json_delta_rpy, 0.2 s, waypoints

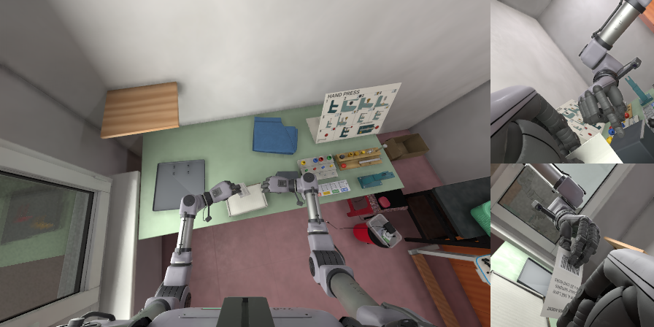R 392 -97 149, 4 54 -84, 6 84 54, 0, tips 21 44 80, 20 48 125, 5 43 74, -11 40 66, -27 37 60. L 380 37 187, 30 -60 -74, -32 67 -67, 0, tips 15 -42 124, 21 -55 125, 5 -54 124, -12 -42 58, -28 -39 53. Base. Head 0 69. Camera 216 0 986, 36 0 -93, 0 -100 0

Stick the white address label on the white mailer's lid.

{"right": {"position": {"x": -0.1, "y": 0.0, "z": 0.0}, "thumb": {"thumb_x": -0.3, "thumb_y": 0.1, "thumb_z": 0.2}, "index": {"index_x": 0.4, "index_y": 0.1, "index_z": 0.1}, "middle": {"middle_x": 0.0, "middle_y": -0.3, "middle_z": 0.4}, "ring": {"ring_x": 0.1, "ring_y": 0.0, "ring_z": -0.1}, "little": {"little_x": -0.1, "little_y": 0.0, "little_z": -0.1}}, "left": {"position": {"x": -19.5, "y": -15.1, "z": -4.5}, "rotation": {"roll": -2.5, "pitch": -0.7, "yaw": -8.5}, "thumb": {"thumb_x": 0.5, "thumb_y": -2.5, "thumb_z": -0.6}, "index": {"index_x": 0.0, "index_y": 3.1, "index_z": -1.1}, "middle": {"middle_x": 0.0, "middle_y": 1.7, "middle_z": -0.8}, "ring": {"ring_x": 0.1, "ring_y": 0.0, "ring_z": -0.1}, "little": {"little_x": 0.4, "little_y": 0.7, "little_z": 0.7}}}
